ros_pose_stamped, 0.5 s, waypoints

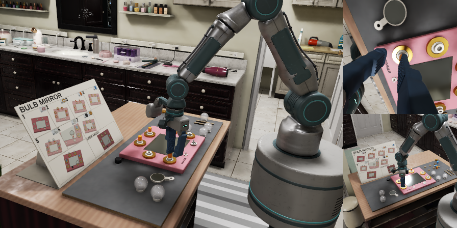R 343 367 85, 1 1 -100, 99 -11 1, 27. Base. Camera -321 1061 609, 65 -67 -37, -70 -71 6
pose: {position: {x: 0.3427, y: 0.3665, z: 0.0851}, orientation: {x: 0.743, y: 0.669, z: 0.008, w: 0.001}}
gripper: {position: 0.0275}
base: {forward: 0.0000, left: 0.0000, turn_left: 0.000}

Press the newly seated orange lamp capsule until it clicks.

pose: {position: {x: 0.3417, y: 0.3643, z: 0.0671}, orientation: {x: 0.743, y: 0.669, z: 0.005, w: 0.001}}
base: {forward: 0.0004, left: -0.0008, turn_left: 0.000}
